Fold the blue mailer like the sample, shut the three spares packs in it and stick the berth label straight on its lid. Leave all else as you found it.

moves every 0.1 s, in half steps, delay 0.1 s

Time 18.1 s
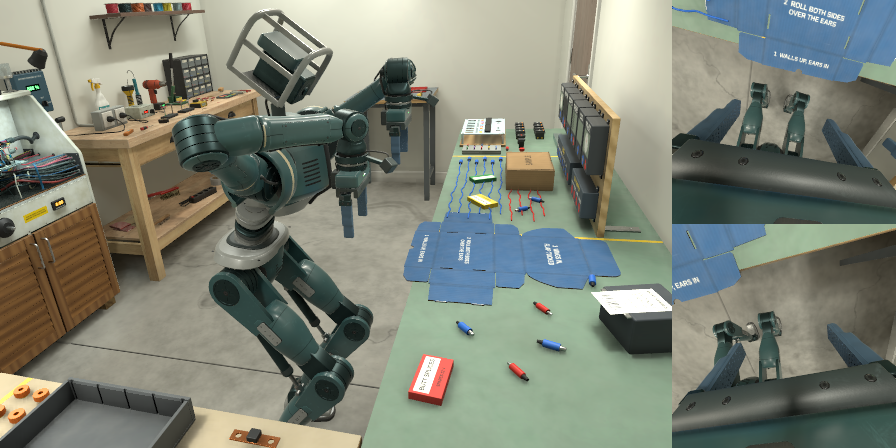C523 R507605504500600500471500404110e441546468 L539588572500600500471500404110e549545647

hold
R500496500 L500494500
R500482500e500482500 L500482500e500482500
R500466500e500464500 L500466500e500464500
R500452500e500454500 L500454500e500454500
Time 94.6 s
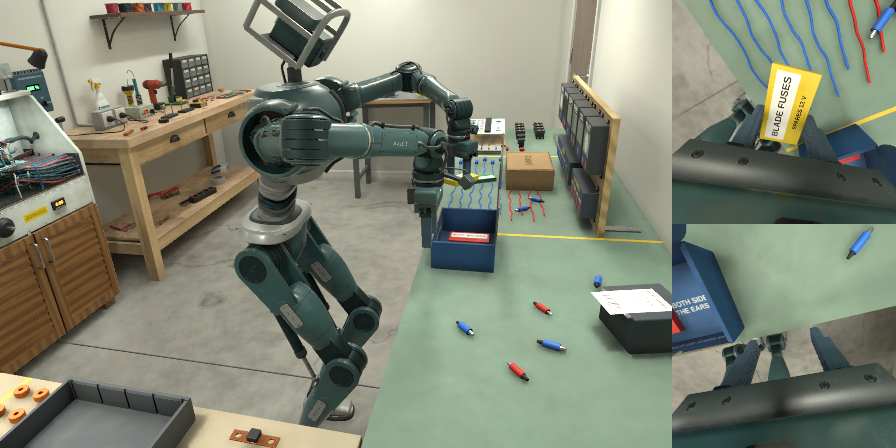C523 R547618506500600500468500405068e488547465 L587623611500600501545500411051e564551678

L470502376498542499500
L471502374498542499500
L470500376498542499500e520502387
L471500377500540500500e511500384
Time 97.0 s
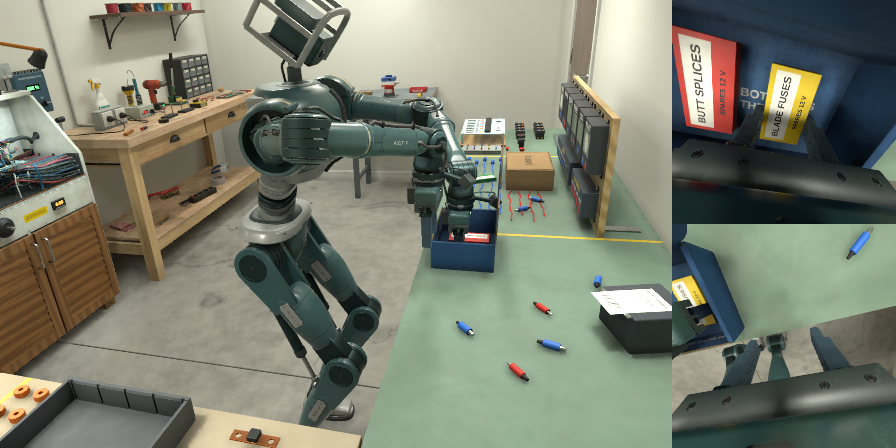C523 R547618506501600500468500405068e488546465 L572648543500600500469500405051e565570615

hold
hold
hold
hold
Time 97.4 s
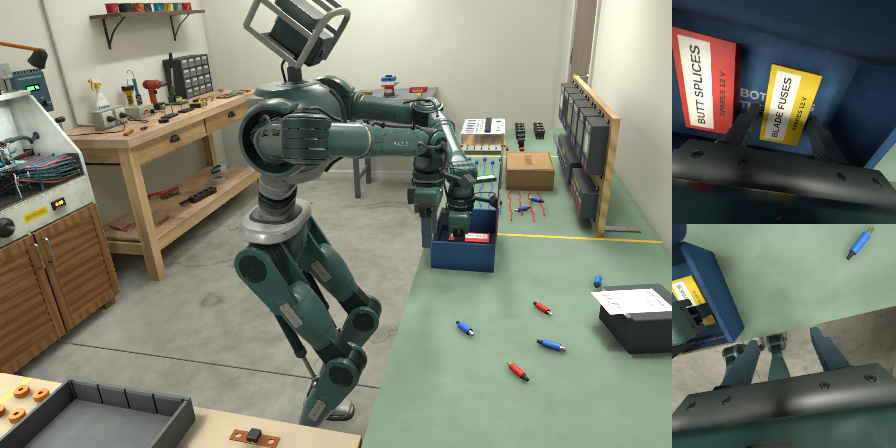C523 R547618506500600500468500405068e488546465 L572648543500600500469500405064e565570614

hold
L500458500
L499416502
L490390511
L483392529500500500508
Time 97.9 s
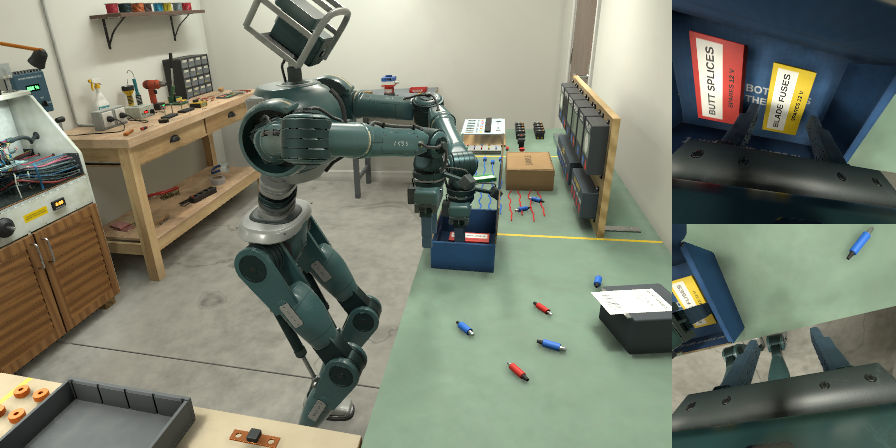C523 R547618506500600500468500405068e488546465 L572637543500600500469500405064e566562617

L496424568500498500500
L517466606500494500500e525462603
L529492627501492503500
L532500629501492503500
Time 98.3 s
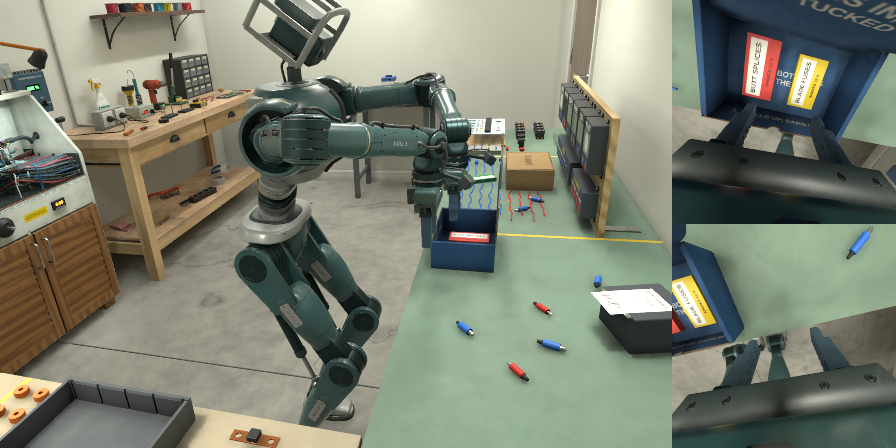C523 R547618506500600500468500405068e488546465 L573623559501600499472500404072e571553637

L532502629502492501500
L534502630502492501500
L535502628502492501500
L533502628500492500500e472496614
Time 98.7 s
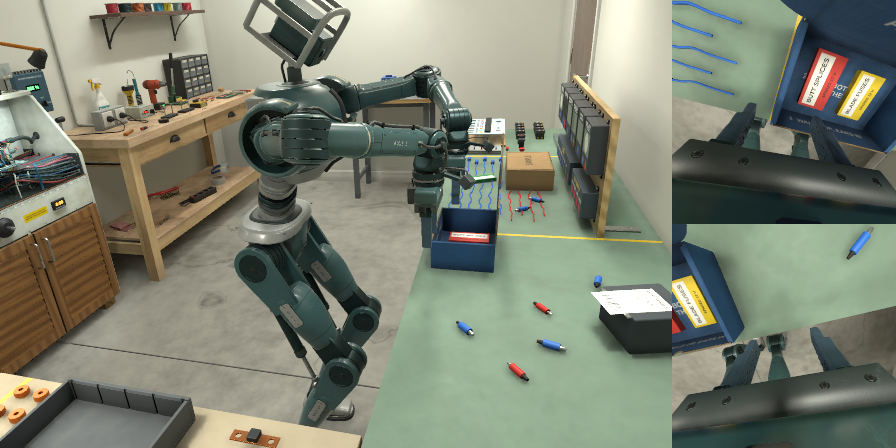C523 R547618506500600500468500405068e488546465 L580623587500600499477499403072e570553664

L531502627500492500500
L533500628502494501500
L533500628502494501500
L533500628502492501500
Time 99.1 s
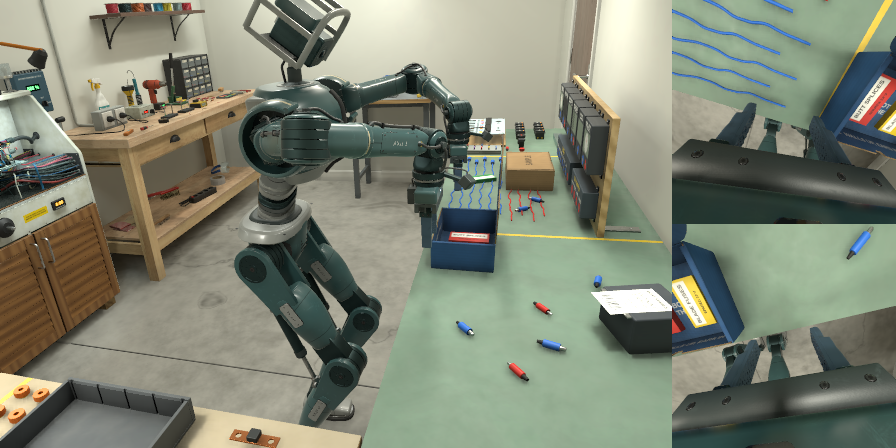C523 R547618506500600500468500405068e488547465 L587623614500600500482499402072e561553687

L534500626500492500500e442504581
L537502625500492500500
L543506621502490501500
L550512621503488499500
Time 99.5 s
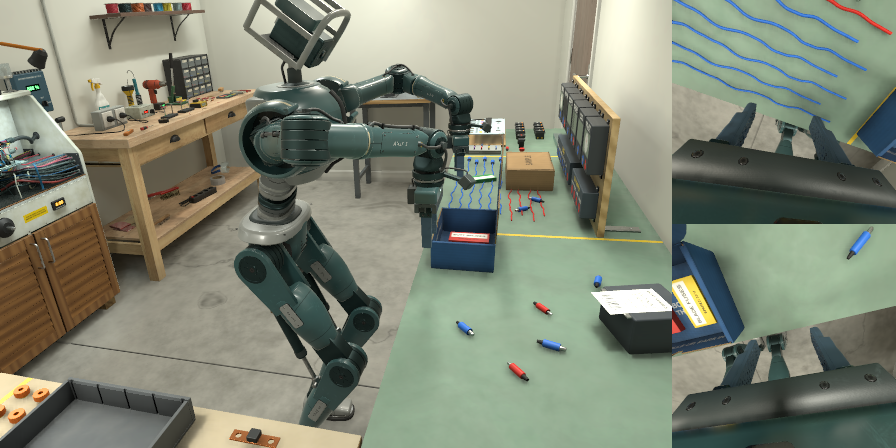C523 R547618506500600500468500405068e488547465 L595623641500600499488499401072e549556702

L559520616503486499500
L566522611500484500500
L568524607500484500500e499506502
L569524610501484498500e507506495
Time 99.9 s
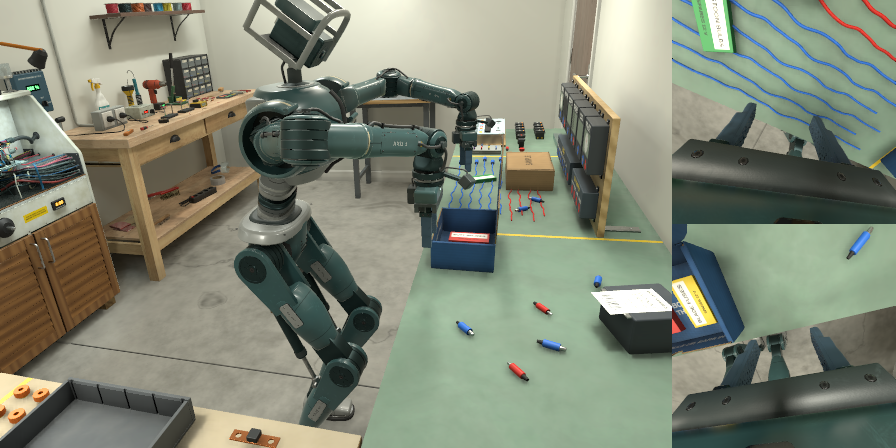C523 R547618506501600500468500405068e488547465 L608627665499600499499499400072e545559705

L568526607503484499500e517508484
L566524602503484499500e524512476
L559520587501486498500e531514471
L547516570501490498500e529514470
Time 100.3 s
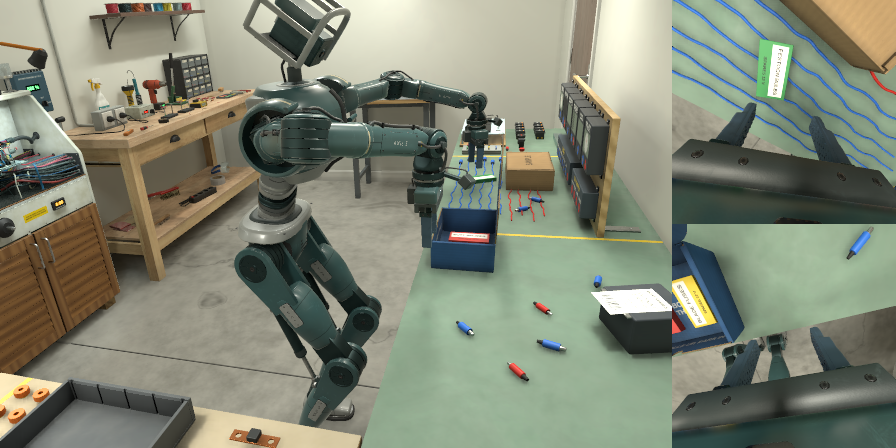C523 R547618506500600500468500405068e488547465 L621632688499600500511500401072e550561701

L527508539501494498500
hold
hold
hold
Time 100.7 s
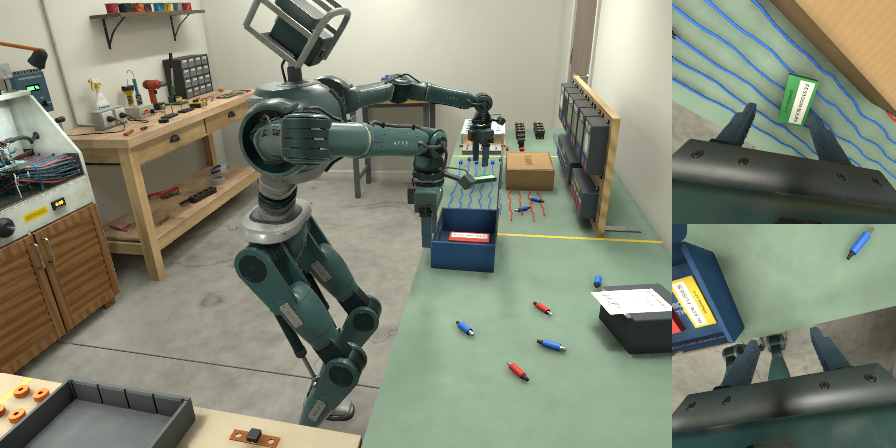C523 R547618506501600500468500405068e488546465 L626634695500600500515500401072e552562699

hold
hold
L501520485500500500496
L501542471
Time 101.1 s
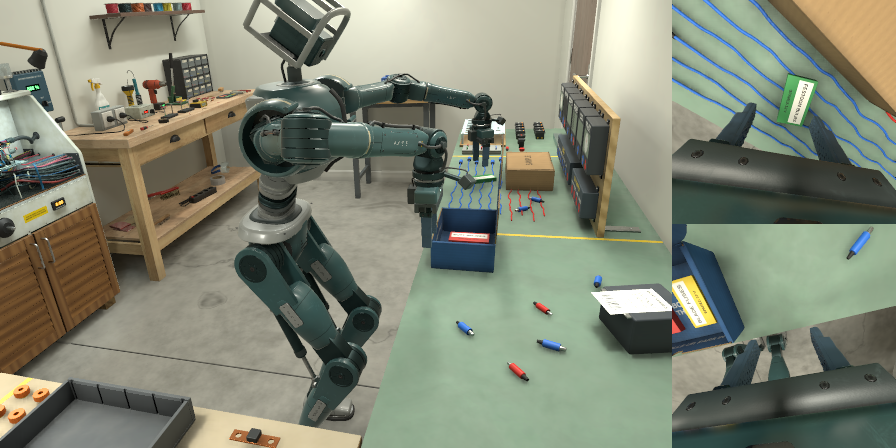C523 R547618506501600500468500405068e488546465 L626635694500600500515500401068e553563698

L500554473
L498554486500502500500
L498546495
L501534498
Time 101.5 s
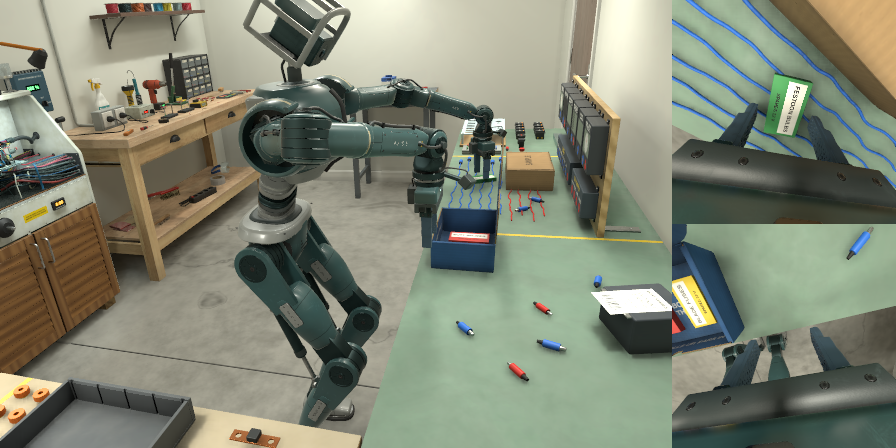C523 R547618506500600500468500405068e488546465 L626646690500600500514500401068e555567696

L501518498
hold
hold
L499500502500500500496
hold
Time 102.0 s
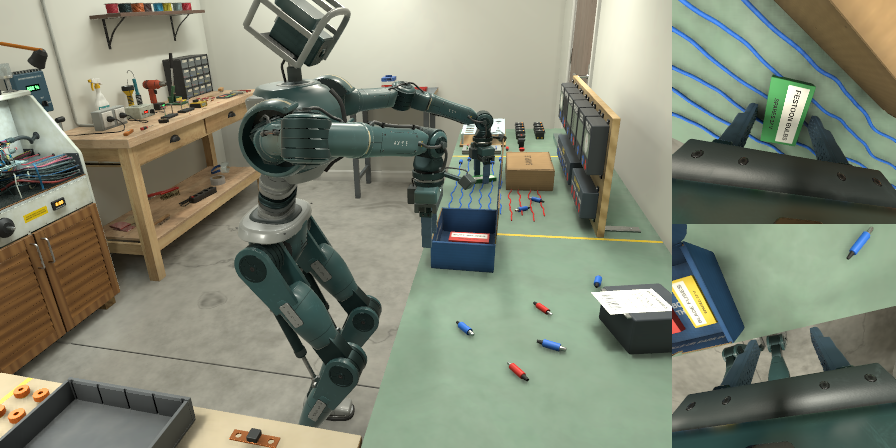C523 R547618506500600500468500405068e488546465 L626649690500600500514500401068e555568695

hold
L500500500500500500496
hold
L500500500500500500496
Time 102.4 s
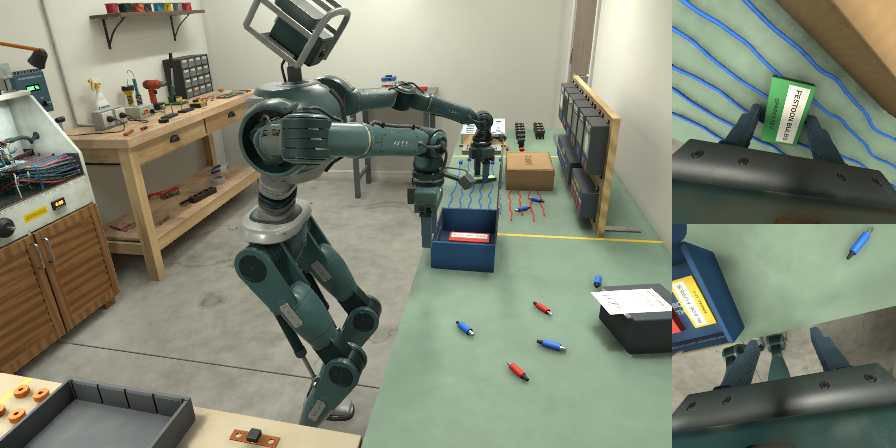C523 R547618506500600500468500405068e488546465 L626649690500600500514500401060e555568695

hold
L500500500500500500496
hold
L500500500500500500496
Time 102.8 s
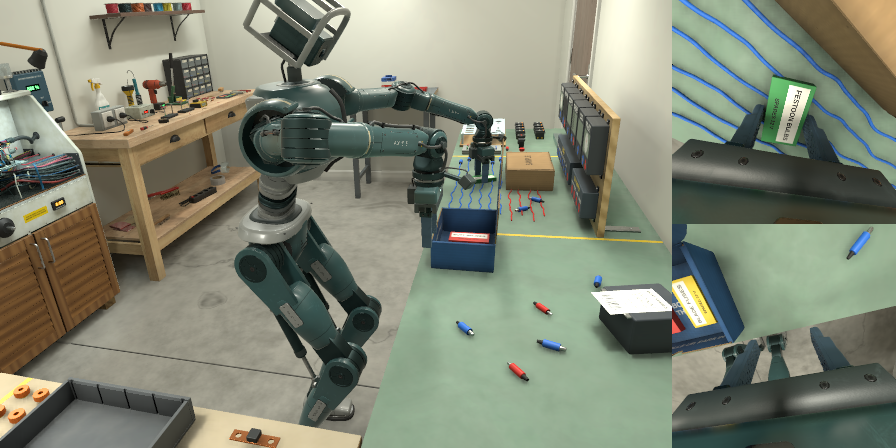C523 R547618506500600500468500405068e488546465 L626649690500600500514500401052e555568695

hold
L500500500500500500496
hold
L500500500500500500496
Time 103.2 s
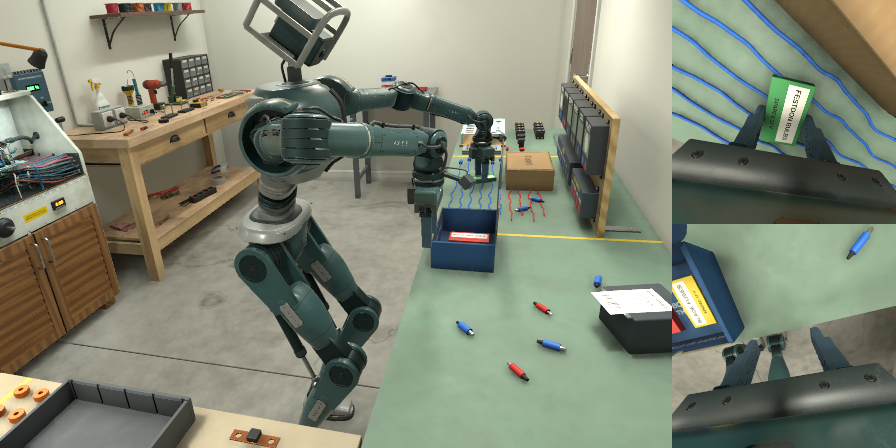C523 R547618506500600500468500405068e488546465 L626649690500600500514500401047e555568695

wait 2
L500460500
L499418497
L490392481
L473398461499504502506
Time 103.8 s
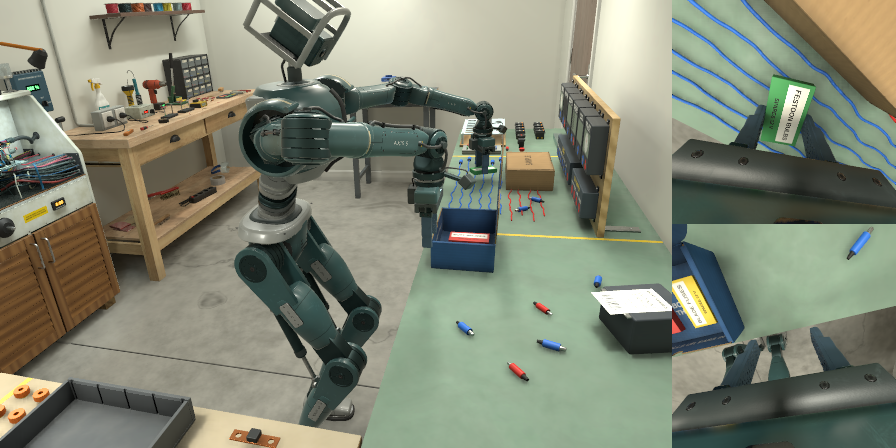C523 R547618506500600500468500405068e488546465 L625635688501600500513500401047e552562699

L454428433499510502500e472464528
L435462408499516502500
L426486394500518500500
L426494392500518500500
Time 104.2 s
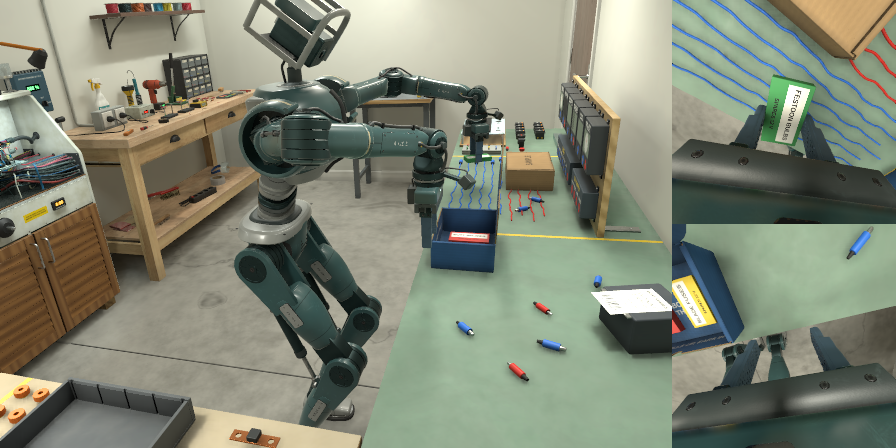C523 R547618506500600500468500405068e488547465 L613624671501600500504500400047e546557705

L426498392499518502500
L429498389499518502500
L435498385499516502500e524484476
L444500381499514502500
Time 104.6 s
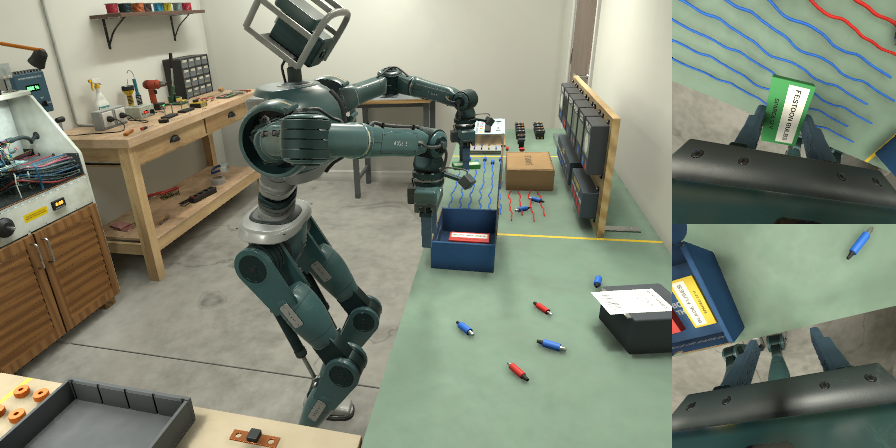C523 R547618506500600500468500405068e488547465 L598623648501600501491501400047e548556703

L458500377499512502500
L464502373499510502500
L469502373497510501500
L471502373498510499500e554488409
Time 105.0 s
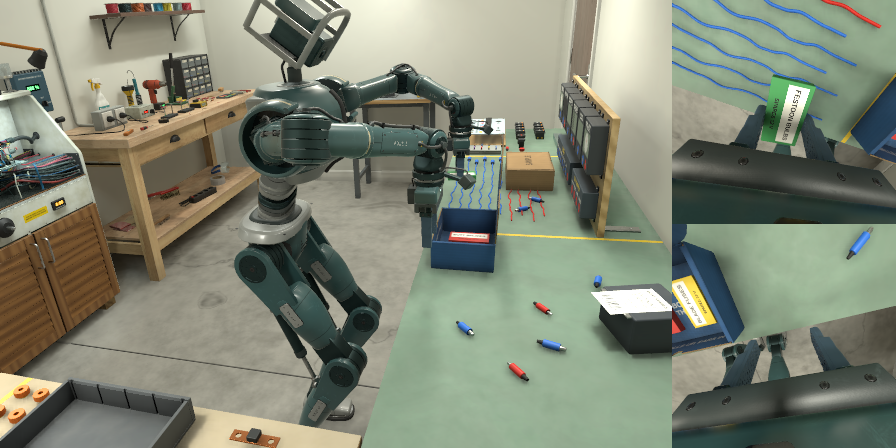C523 R547618506500600500468500405068e488547465 L590624621500600500483500401047e559554689

L473502373500508500500
L473500373500508500500
L471502374498510499500
L472502375498510499500
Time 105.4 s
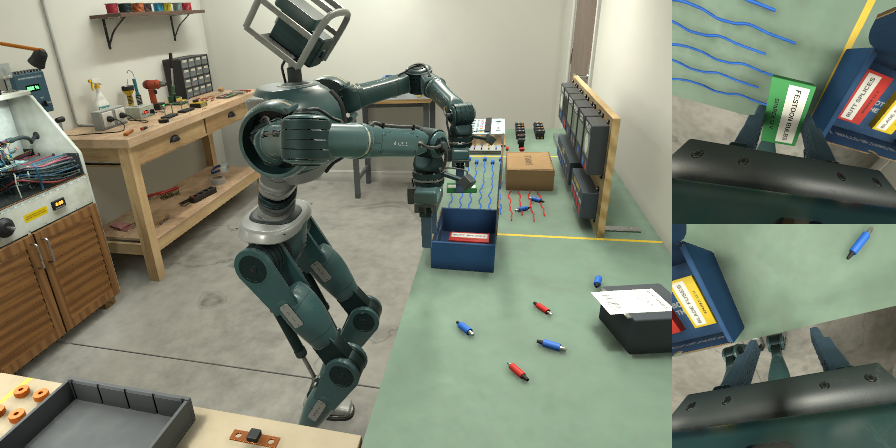C523 R547618506500600500468500405068e488547465 L584624594500600500476500403047e569552666

L472502375500508500500e519500386
L474500381500508500500e510502386
L477500396498508499500e501502402
L482502418498506499500
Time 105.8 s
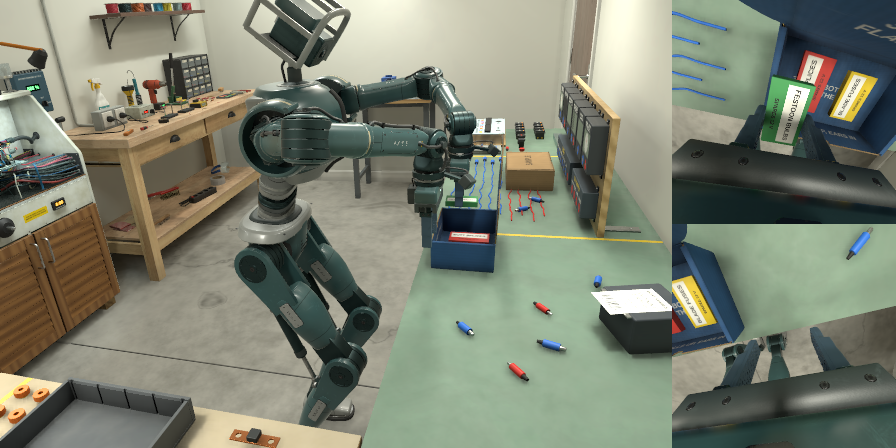C523 R547618506500600500468500405068e488547465 L578624569500600501470501404047e571553643

L490500454
L497500485
hold
hold
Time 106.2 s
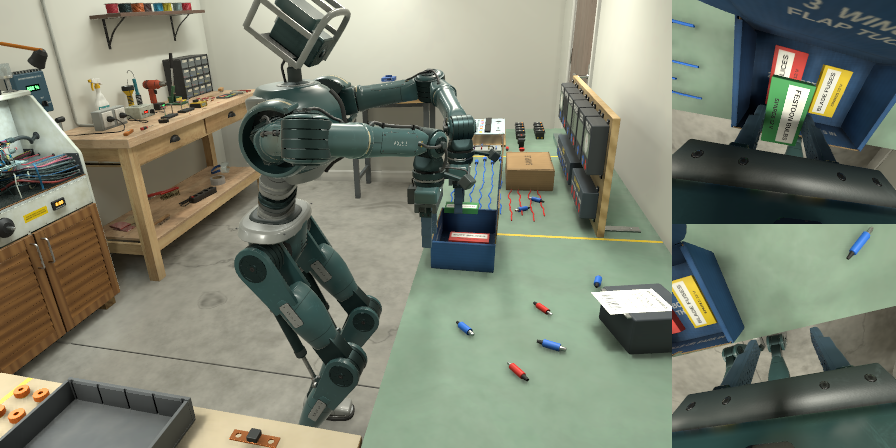C523 R547618506500600500468500405068e488547465 L577624563500600500469500405047e571553637

hold
hold
L515526497
L528554494
L522574496
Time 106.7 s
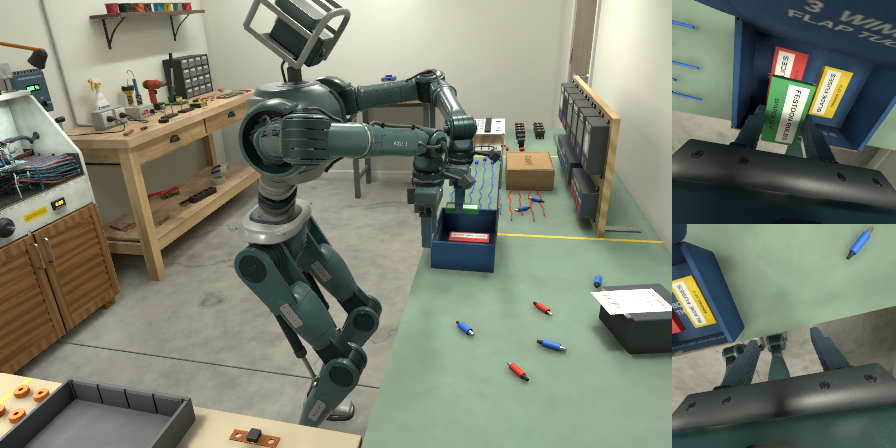C523 R547618506501600500468500405068e488547465 L579628563500600500469500405047e571557636

L508574497
L500562500
L500544500
L500522500
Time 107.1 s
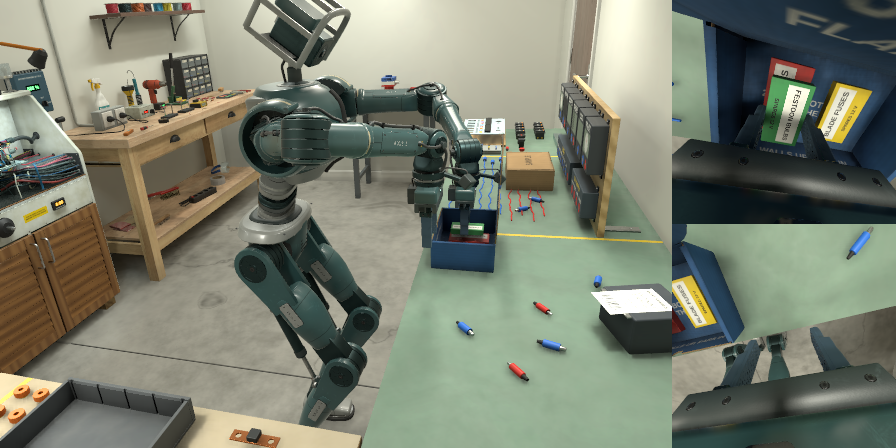C523 R547618506500600500468500405068e488547465 L580642562500600500469500405047e571564634

L500508500500500500513
hold
hold
hold
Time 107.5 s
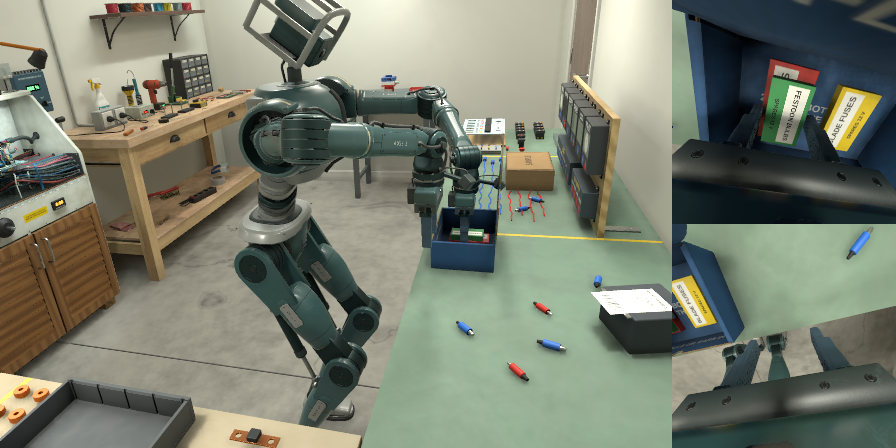C523 R547618506500600500468500405068e488547465 L581644563500600500469500405060e571565634

hold
hold
R509486487503478499496 L498460499
R519472472505456496500 L495418502
R523466465505448491500 L481396506499494502500
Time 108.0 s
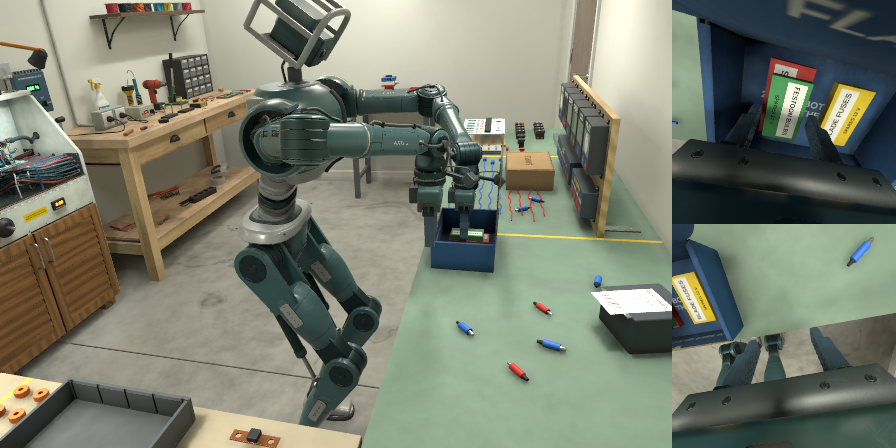C523 R549615503502600502483502402064e486547464 L580636562500600500469500405060e571560635

R523466465505446491496 L467398512497486505500
R522466466505446494500 L463410515494466515500
R523466465505446494496 L469428513491444522496e499470545
R525468465504444493500 L483450507489432526500e499482545
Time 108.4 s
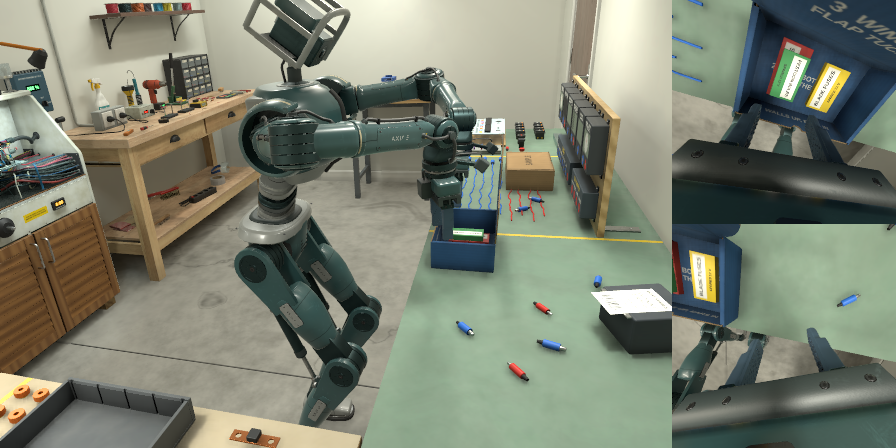C523 R554608496506600508522506403056e482548463 L573617565492600495493494400059e571551643

R525468465504444493496 L496466503488430528500
R525468465504446493500 L505474503488432528496
R523468465505446494496e505494503 L509476500487432525500
R522468466505444494500e509490505 L511474501487432525496
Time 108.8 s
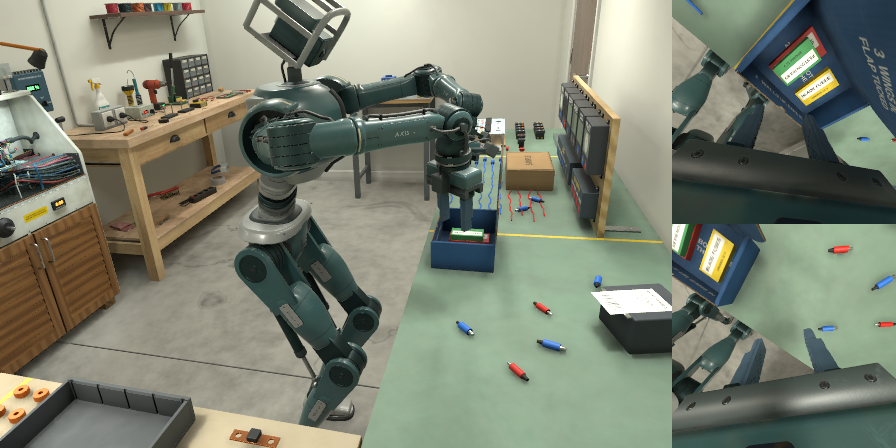C523 R559601488508599514559507419048e483547463 L574610566480595478544489411052e571551652

R524466467505444491496 L511472501489432526500
R524466467505446491500 L513470500489432526496
R523468465505446494500 L513470500487432525500
R525468465505446494500 L513470500487430525500
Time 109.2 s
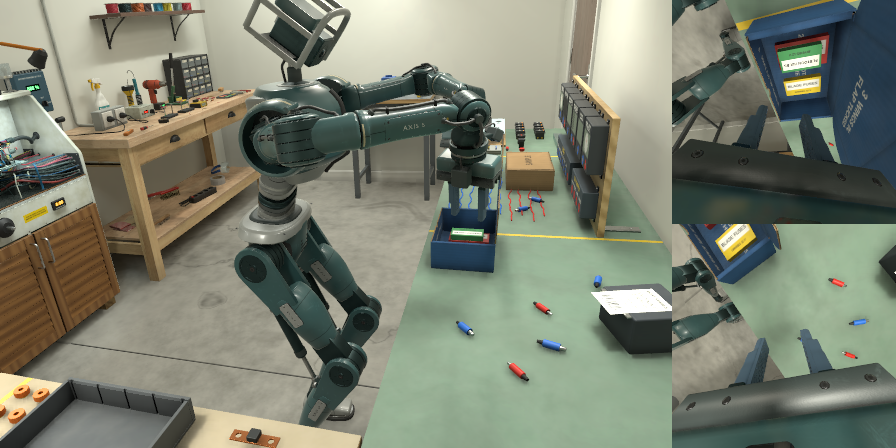C523 R564593481507598521586505449044e486546464 L576604566479589459583494445044e570552662

R522472471504450493500 L513472500488436523500e489486539
R514482482503468495500 L509482500492460516500
hold
hold
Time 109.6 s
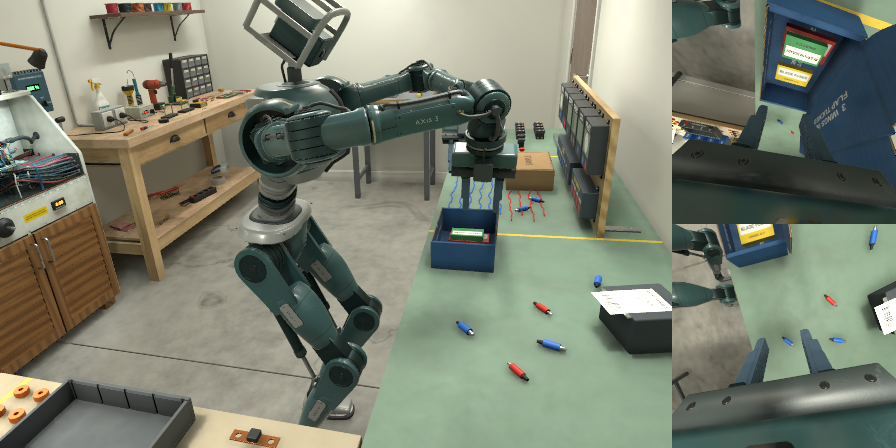C523 R567589477505597525596503471044e491546466 L578600566483583448596503473044e568550668

hold
B499501500
B498506499
B497512498
B495519497
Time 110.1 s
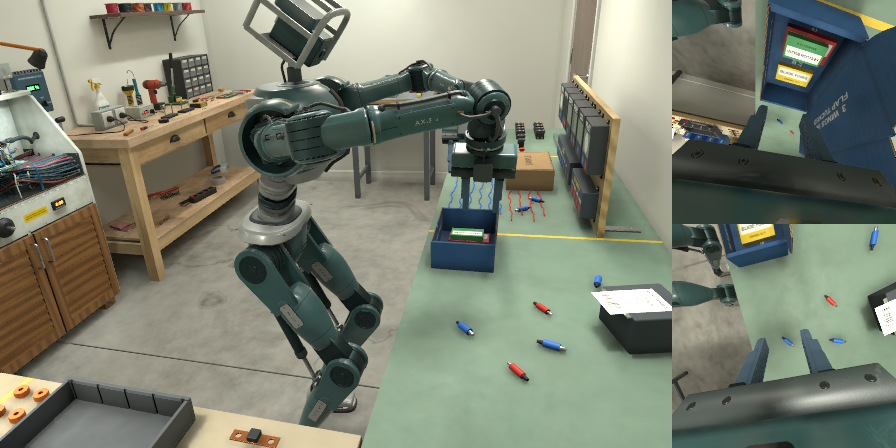C523 R566590478505597524596503471044e490546468 L578600567483584448596503472044e568550670

B493525497
L499500502 B492529496
B492532495
B491535495
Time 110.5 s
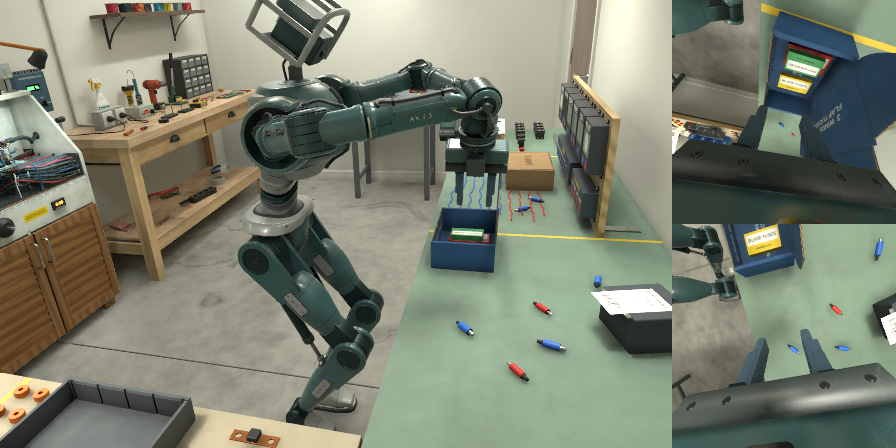C523 R565589488505597524595502470044e489546480 L578600577482584448596503471044e569550681

B491536495
B491535495
B491533495
B492531496
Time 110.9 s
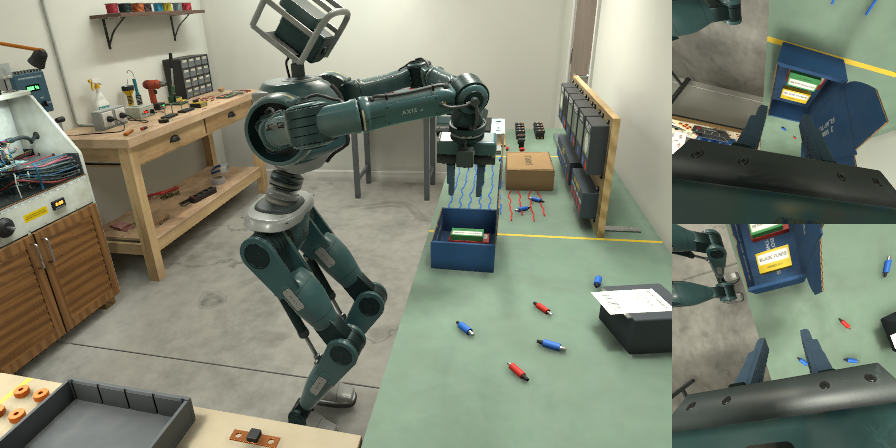C523 R564589502506597524595502468044e487546495 L578600591481583448595503470044e571550695

B493526496
B494521497
B496515498
B498509499
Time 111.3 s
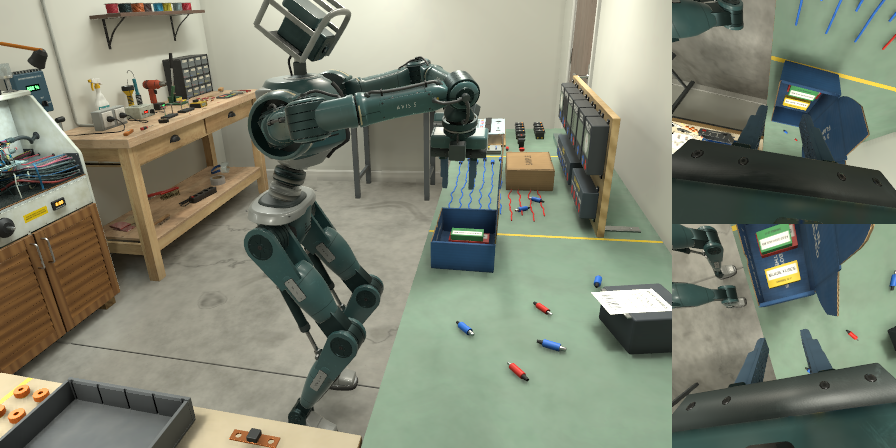C523 R563589512506597524594502467044e487546505 L578600601481583448595503469044e572550704

hold
hold
hold
hold
